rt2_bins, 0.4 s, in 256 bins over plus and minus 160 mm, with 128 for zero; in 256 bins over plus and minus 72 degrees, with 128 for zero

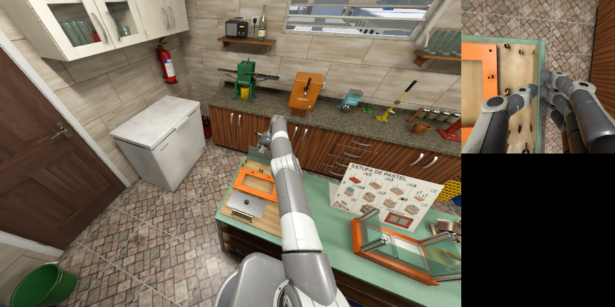R 845 249 150, 10 26 -96, 99 -5 9, 0, tips 0 -13 176, 30 10 178, 0 9 178, -30 9 178. Base. Camera 16 185 933, 66 24 -72, 34 -94 0

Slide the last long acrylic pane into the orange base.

0 128 128 144 128 128 128 255 128 134 125 128 124 127 128 124 126 128 124 127 128 128 128
